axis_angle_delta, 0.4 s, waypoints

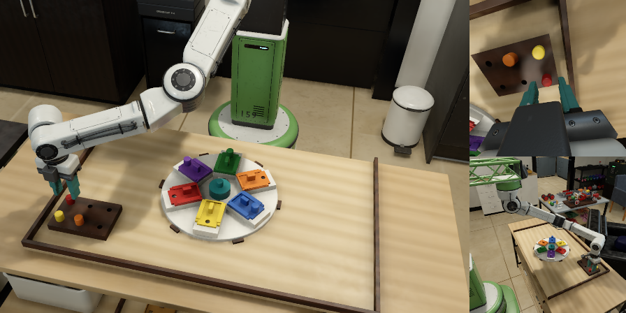R 784 -366 78, 0 0 -100, -6 -100 0, 40. Base. Camera 1524 223 986, -73 -14 -67, -21 98 3

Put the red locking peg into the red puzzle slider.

position: 0.0 0.3 -2.4
base: 0.0 0.0 0.0
